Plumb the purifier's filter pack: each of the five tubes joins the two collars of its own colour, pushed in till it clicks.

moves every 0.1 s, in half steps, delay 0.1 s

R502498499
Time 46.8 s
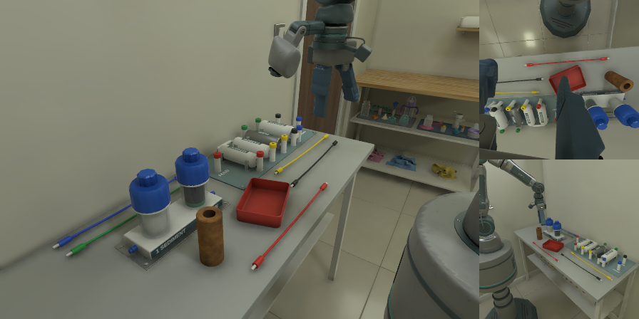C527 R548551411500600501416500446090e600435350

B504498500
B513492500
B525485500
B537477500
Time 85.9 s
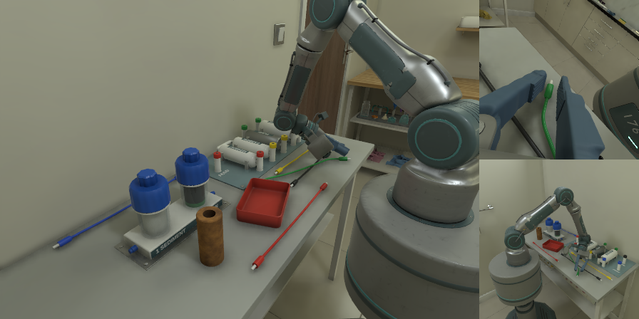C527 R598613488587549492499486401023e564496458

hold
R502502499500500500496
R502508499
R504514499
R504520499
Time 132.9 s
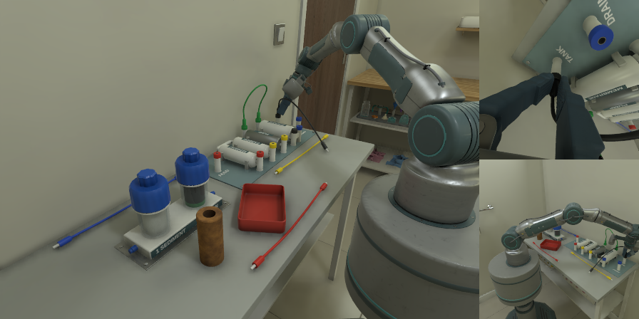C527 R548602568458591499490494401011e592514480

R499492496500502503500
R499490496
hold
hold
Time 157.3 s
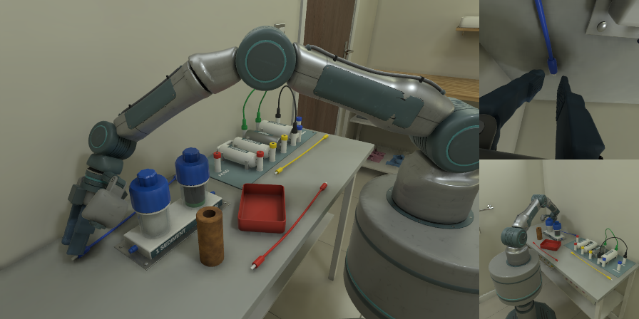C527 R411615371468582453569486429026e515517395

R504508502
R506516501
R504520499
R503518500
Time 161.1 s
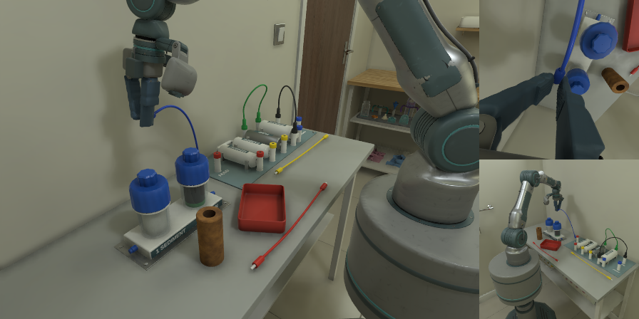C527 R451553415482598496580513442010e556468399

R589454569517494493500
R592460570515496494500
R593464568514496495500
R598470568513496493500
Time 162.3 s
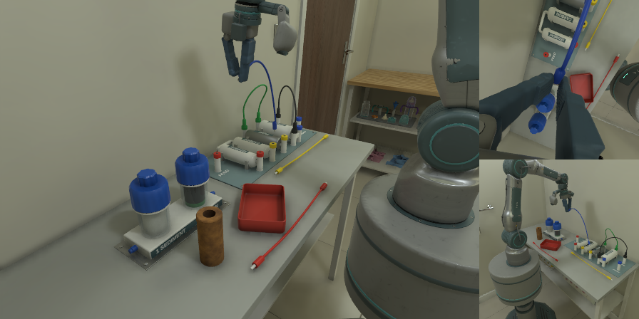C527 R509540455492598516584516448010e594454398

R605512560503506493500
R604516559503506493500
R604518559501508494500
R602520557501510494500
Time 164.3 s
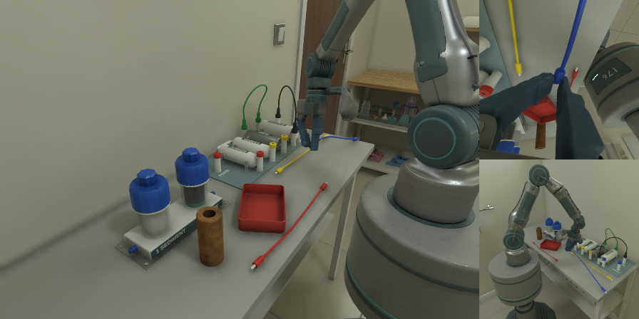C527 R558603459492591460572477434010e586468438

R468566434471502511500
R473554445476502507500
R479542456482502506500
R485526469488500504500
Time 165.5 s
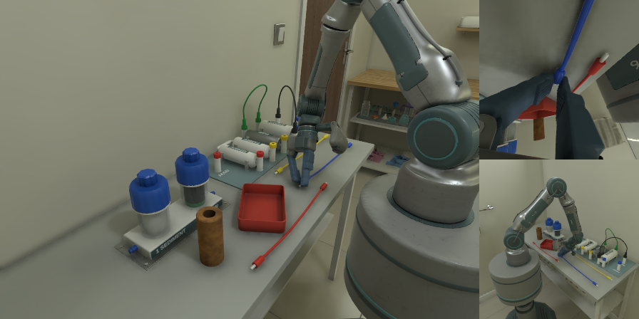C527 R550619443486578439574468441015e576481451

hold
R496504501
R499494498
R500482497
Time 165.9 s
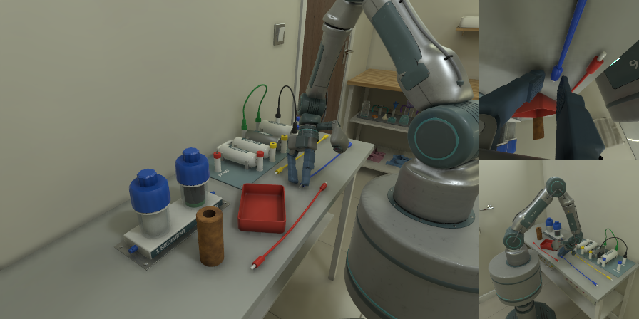C527 R551619443486578440574468441026e577480451

R504460495
R505442494
R504442495
R502456496
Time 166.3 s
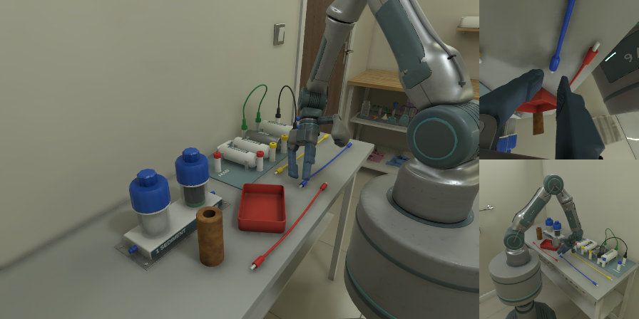C527 R551610443486578440574468441027e580474444

R502476499
hold
hold
hold
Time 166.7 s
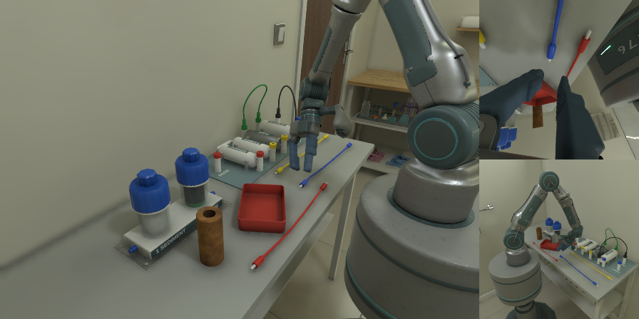C527 R551606443486578439574468441027e581473443

hold
hold
R499500496
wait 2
R500498500
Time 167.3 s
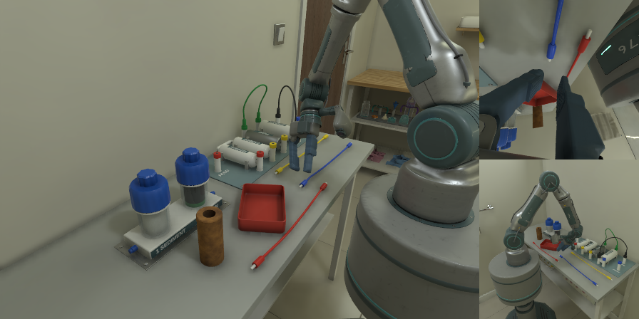C527 R551607443486578439574468441027e581473443

hold
hold
R509498506504500499517
R518498514512500496500
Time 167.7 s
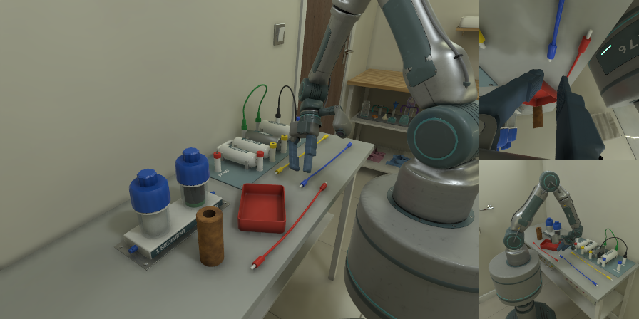C527 R551607443486579440574468441027e581472442

R533496528523498494500
R545496539530496491500
R555496549533494488500
R557496552537494486500
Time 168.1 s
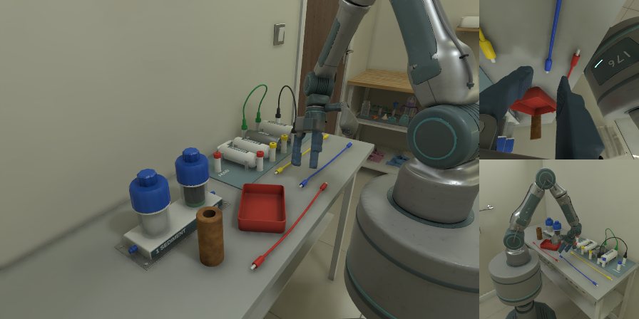C527 R560606451492589455574475437044e586467437

R558496557538494485500
R561494557538494485500
R563494561537492483500
R566492561538492480500
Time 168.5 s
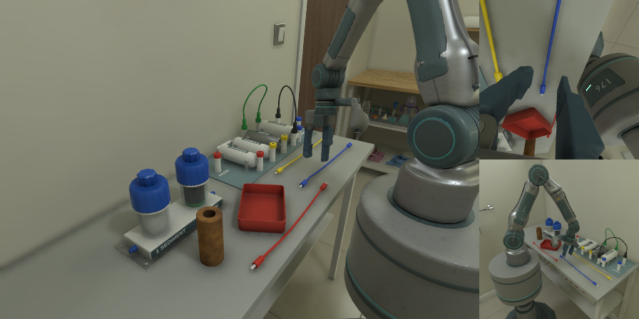C527 R572606463502598479574484435044e591463430

R567490565538492480500
R568488567538492480500
R567488570536492479500
R566486571534492476500
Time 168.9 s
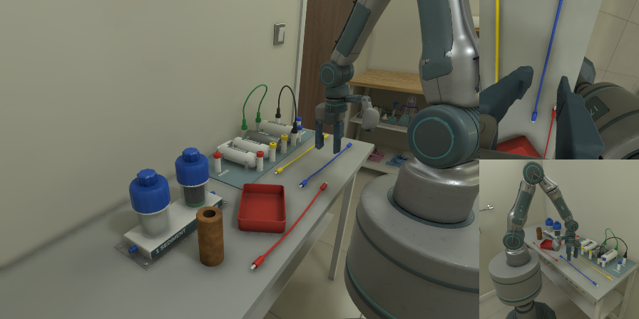C527 R585604476515599504576491436044e594461426

R567486573533494474500
R567484573535494473500
R564484572533494471500
R560484570532494469500
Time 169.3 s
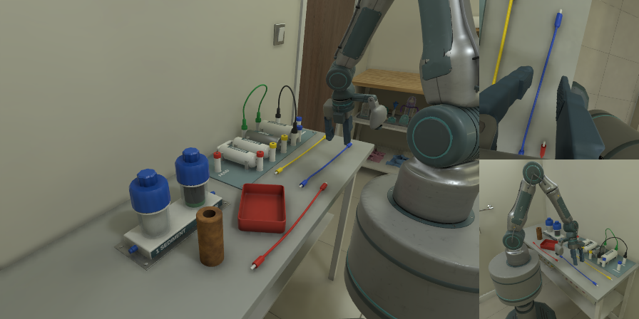C527 R598601491531591526577492437044e595461428

R560486570531494471500
R562486569531494471500
R561488565532494469500
R559490561532494469500
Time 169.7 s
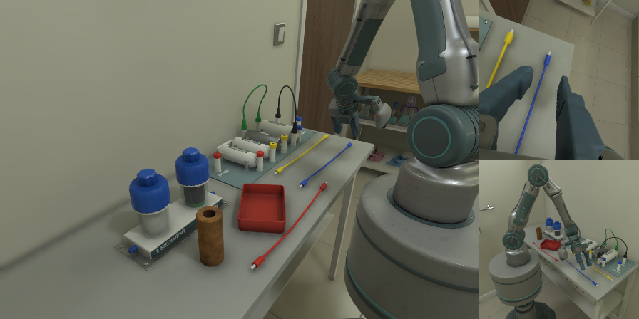C527 R610599505546577545578489438044e594465436

R552494556532496469500
R548500549532496469500
R535508542531496471500
R523512533529496475500
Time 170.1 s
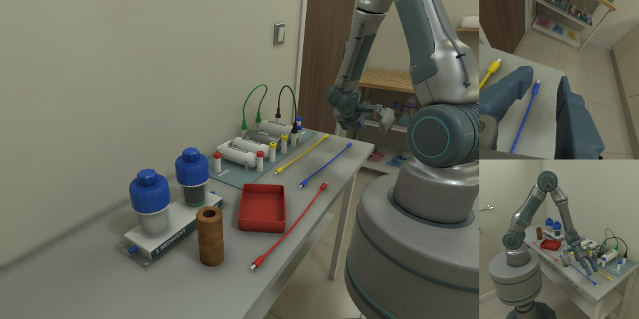C527 R620600515558556560577487438044e591474449

R511510522522496479500
R504508509515498487500
R501504502507498493500
hold
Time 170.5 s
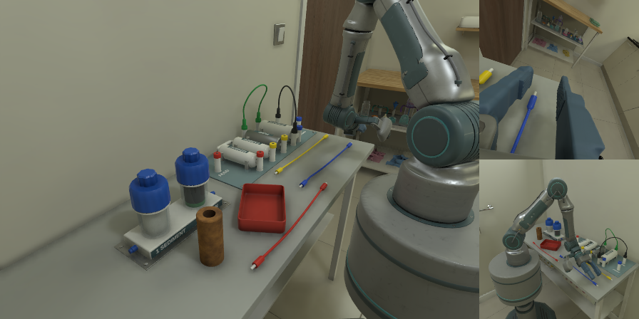C527 R621602519561543566577486438044e587482457

R499498498502500499500
hold
hold
R496506501500500500479
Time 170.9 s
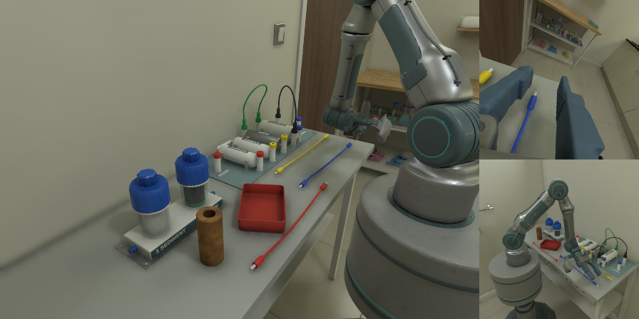C527 R621602519562542567577486438044e587483457

R488518501
R478536504
R472544505502498499500
R475542506
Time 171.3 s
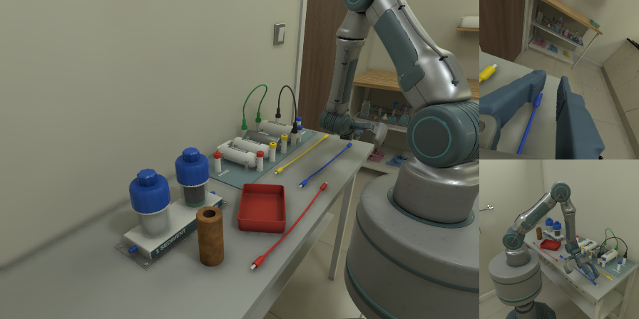C527 R617609520561542567577486438023e582489462

R482528503
R492512499
hold
hold
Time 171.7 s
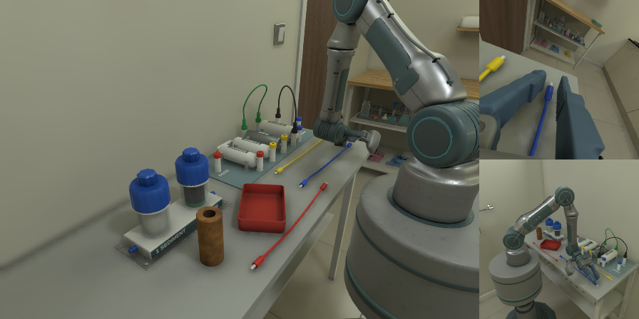C527 R615613521561541567577486438023e580493464

hold
R500506497
R500514497498500501500
R502522496
R502522496
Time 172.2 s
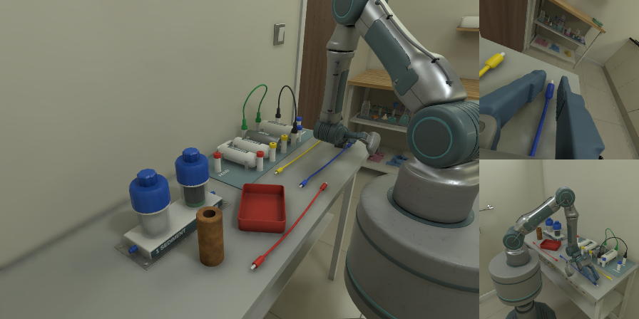C527 R615616520561542567577486438023e579495465

R499518496
R496512498
R497504500
hold
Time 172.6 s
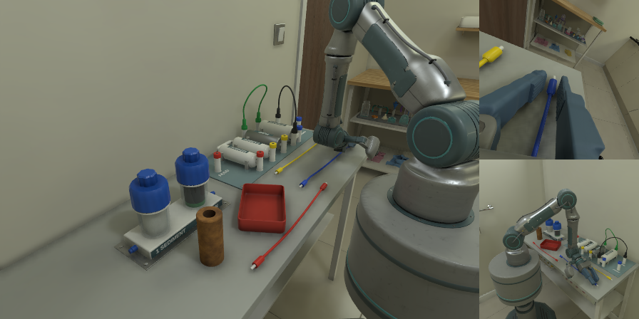C527 R615618520561542567577487438023e579497467

R499504498497498500477
hold
hold
hold
R500500497500500500500
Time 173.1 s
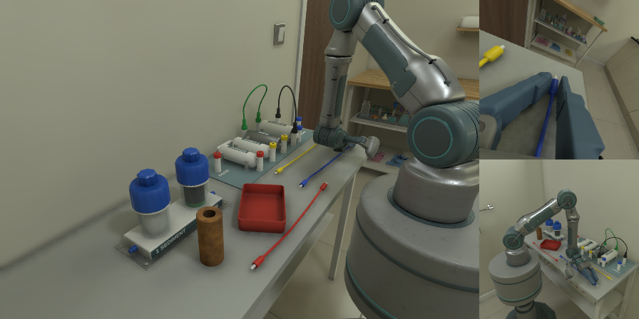C527 R615619521561542567578486439012e579498467

hold
hold
hold
R497490500496500505500
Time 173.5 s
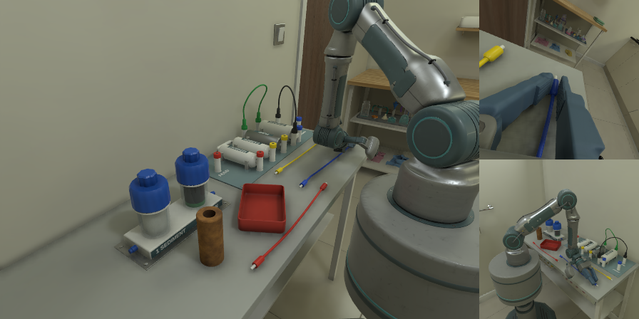C527 R614619521561542567578486439011e579498467

R493476505493500510500
R485456513487502519500
R476446522481502526500
R467440533476502532500
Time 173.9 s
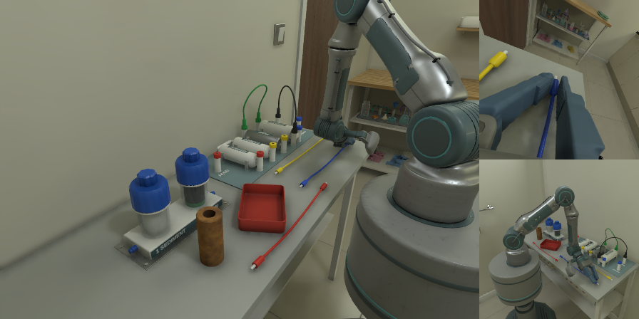C527 R612613522557552564578489439011e584486459

R460442541476500535500
R457448543477500536500
R459452539480502537500
R464456536484502539500
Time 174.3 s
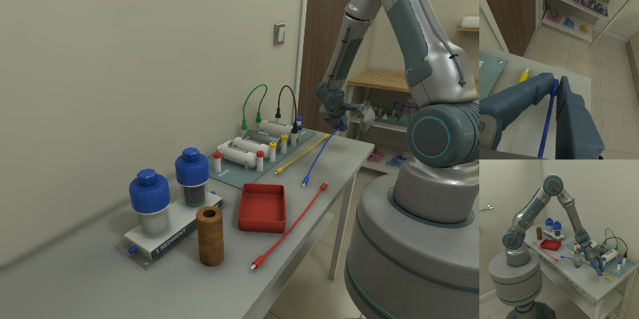C527 R605603530543573553579497439011e592474448

R466458532486502539500
R470464527486504539500
R472466523489506540500
R475466520489506540500
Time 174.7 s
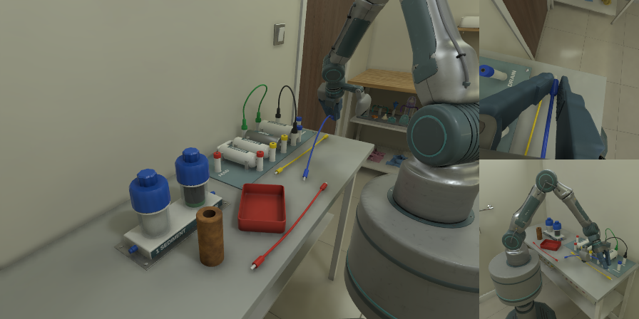C527 R598595537523587544576512437011e598470445

R476464517492504540500
R474462516493504542500
R473462514493506542500
R472458513494504543500
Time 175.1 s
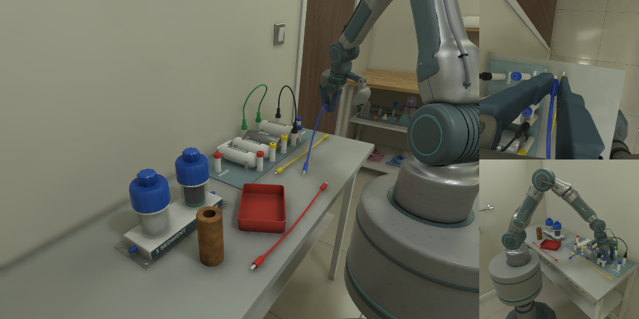C527 R594588541499592539568529433011e604468443

R470456514496502542500
R469454512497502544500
R465456513496502542500
R459464515495500541500
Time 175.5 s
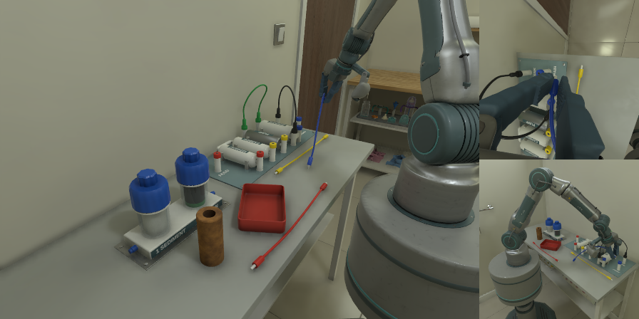C527 R588579545474590536556545430011e608468443

R456476517492498540500
R449494522482496537500
R447512526475496530500
R449524529469496522500
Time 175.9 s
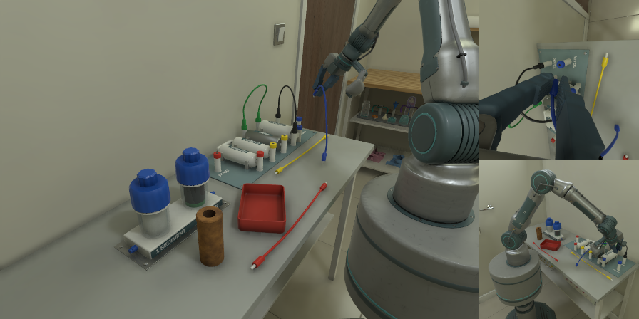C527 R579576549451583528544551426011e610475452

R455528530469498515500
R469522525473500507500
R480516517482502503500
R492504506491502501500
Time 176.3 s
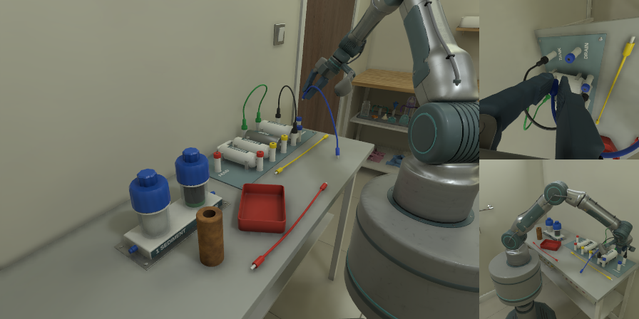C527 R571582555444582510541538417011e609486464

hold
hold
hold
hold
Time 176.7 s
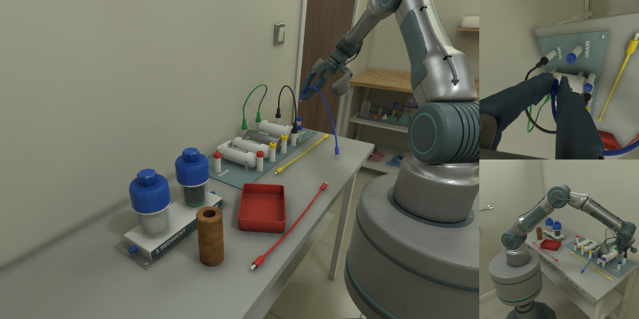C527 R570582556444582509541537416011e609487465

hold
hold
R498496497
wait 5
R498500497495502496500
R499506498491502494500
R499512498483500490500
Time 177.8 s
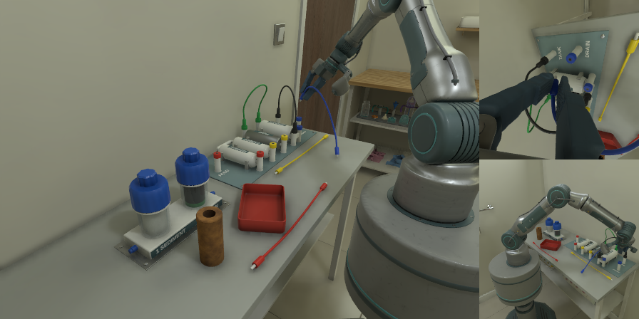C527 R570582556445583507540534415011e608488466

R499518498476500487500
R498520501471502484500
R498522501471502484500
R500522500471502484500
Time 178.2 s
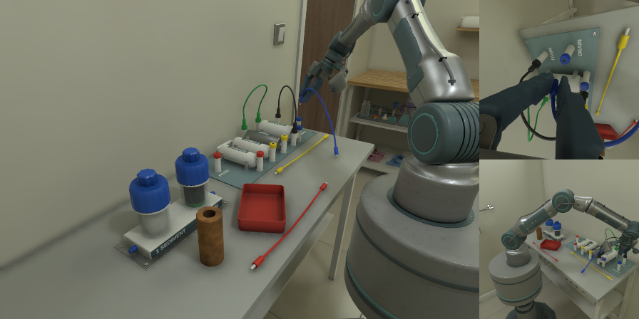C527 R570587557453588493542516411011e605498473

R499524498474502484500
R499530498479502488500
R499532498485500493500
R499528498492500496500
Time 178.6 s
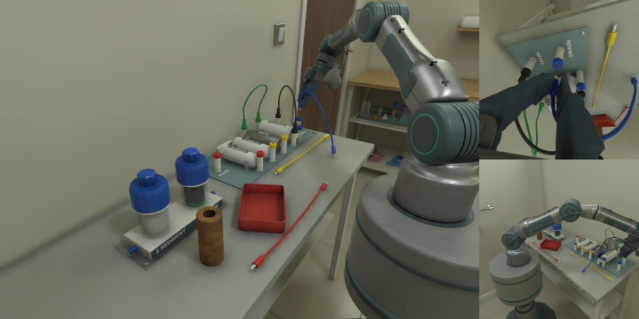C527 R570593557461590479541496409011e602510480

R499520498
R499510498
hold
hold
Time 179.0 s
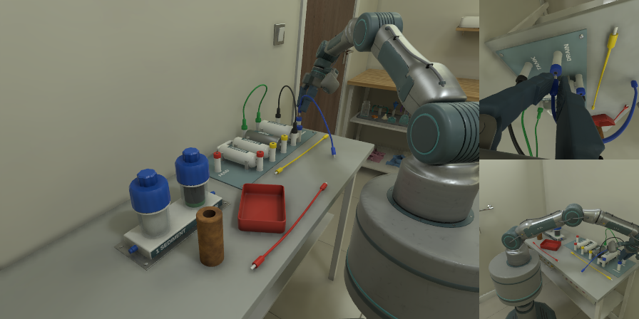C527 R570597557463590476541493409011e602513481

R499496496
hold
hold
hold
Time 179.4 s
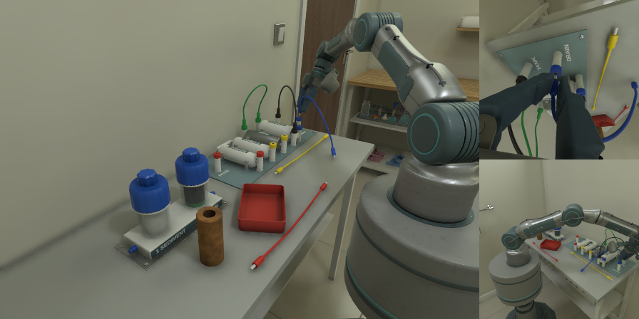C527 R570597557463590477541494409011e602513481

hold
R500500497500500503500
R499504498497500507500
R500506497
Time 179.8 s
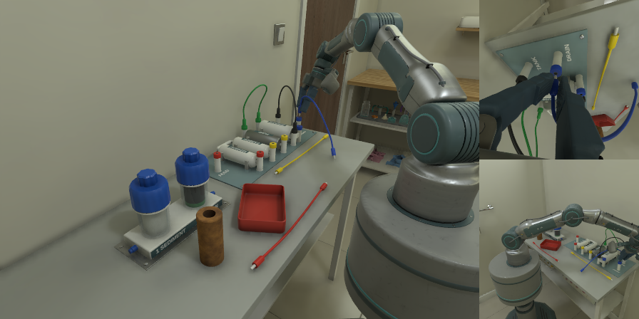C527 R570597558461589476542494409011e602514482

R499506496
R499506496
R499510496
R499512496
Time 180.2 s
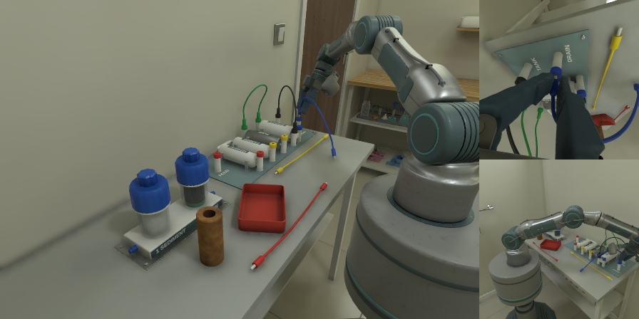C527 R570599557460588476542494409011e603515482

R499512496
hold
hold
hold
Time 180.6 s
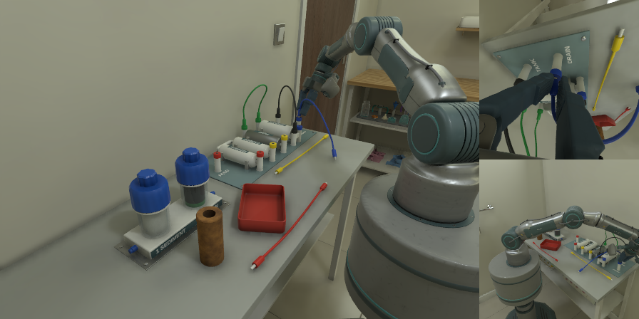C527 R570600557459588476542494409011e603516483

hold
R499510496500498497500
R497516495
R497522495500500497500
R495528493499500496500
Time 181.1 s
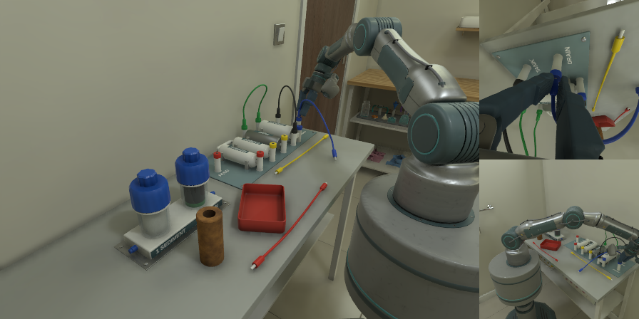C527 R570601557460588476542494410011e602517483

R495534493
R495538493498500494500
R495530493499500496500
R495530493
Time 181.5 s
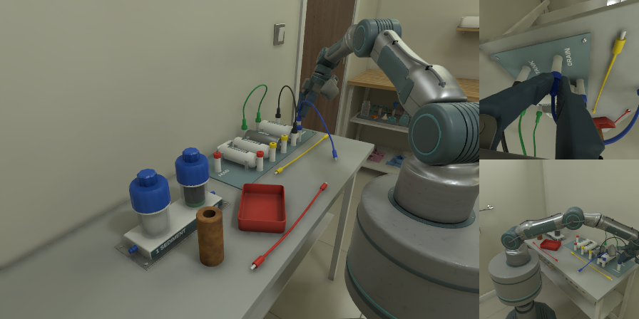C527 R570602557461589476542494410011e602518483

hold
hold
R498520494
R499510496499500498500
R499500496498500501500
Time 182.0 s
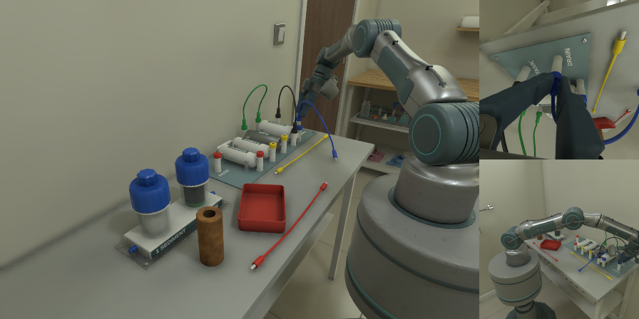C527 R569602557461589476542494410011e602518483

R500492497500500503500
R500490497
hold
hold
